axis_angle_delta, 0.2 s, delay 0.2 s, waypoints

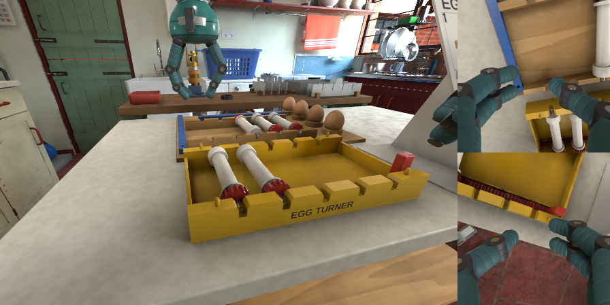R 428 -99 122, 32 23 -92, 83 -54 16, 32, tips 0 -25 145, 12 24 147, -12 24 146. L 545 248 120, -1 0 -100, 36 -93 0, 32, tips 0 25 145, 12 -24 147, -12 -24 147. Base. Head 22 25. Camera 187 34 171, 84 34 -42, 38 -93 0

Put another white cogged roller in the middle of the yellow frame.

right position: -0.1 0.0 -0.1; rotation: -0.92 -0.39 -0.05 0.6; gripper: 3.2; thumb: 0.0 0.0 0.0; index: 0.0 0.0 -0.1; middle: 0.0 0.0 0.0
left position: 2.1 2.8 0.8; rotation: 0.00 -0.02 1.00 14.9; gripper: 3.1; thumb: 0.0 0.0 0.0; index: 0.0 0.0 0.0; middle: 0.0 0.0 0.0
base: 0.0 0.0 -0.1
head: -0.2 -0.1
